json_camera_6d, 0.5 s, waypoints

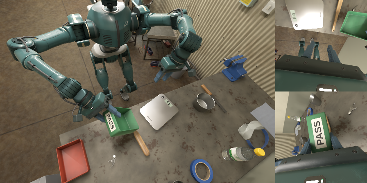R -107 117 548, 65 61 45, -76 56 33, 54. L 112 -61 609, -37 57 74, -83 16 -54, 45. Camera 765, 11 -50 -86
{"right": {"position": [-0.107, 0.117, 0.548], "rotation": [0.053, 0.555, -0.830, -0.760, 0.562, 0.327], "gripper": 0.054}, "left": {"position": [0.112, -0.061, 0.609], "rotation": [0.424, 0.809, -0.407, -0.826, 0.160, -0.541], "gripper": 0.045}}

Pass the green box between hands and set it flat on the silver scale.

{"right": {"position": [-0.037, 0.079, 0.584], "rotation": [-0.056, 0.655, -0.754, -0.587, 0.589, 0.555], "gripper": 0.044}, "left": {"position": [0.123, 0.023, 0.624], "rotation": [0.421, 0.806, -0.415, -0.751, 0.054, -0.658], "gripper": 0.045}}
